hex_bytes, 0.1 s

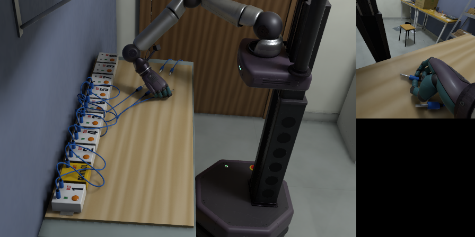R 29 1097 1573, 35 90 27, 61 0 -79, 2, tips 18 34 106, 19 57 108, 6 44 65, -10 42 58, -21 41 53. Base. Camera 1111, 5 61 79, 100 -7 0

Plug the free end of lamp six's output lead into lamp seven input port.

7FD7B17367EE754837FFF8008008008008008008008027F28028147EC7F98047F1800800800
